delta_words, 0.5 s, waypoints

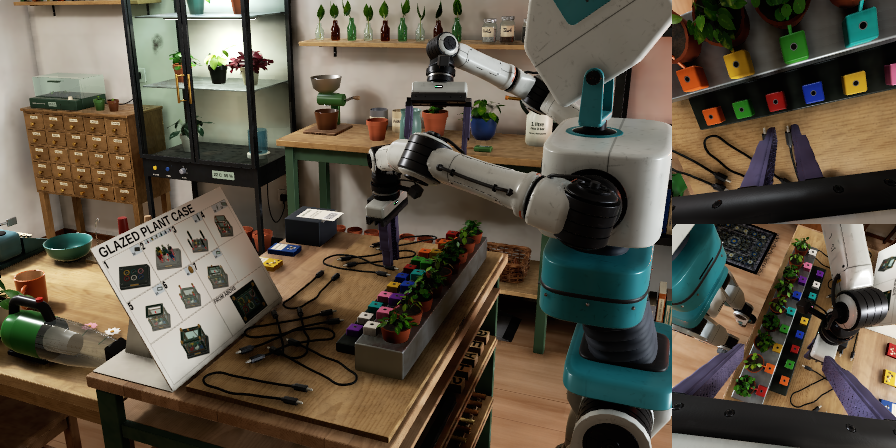R 225 402 1635, -11 88 -45, -97 0 23, 120. L 116 654 1597, 7 99 12, -51 14 -85, 22. Base. Camera 721, -1 33 94, 100 3 0

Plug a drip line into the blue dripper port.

R right 0 L right 1 down 39 near 1 tipaway 0
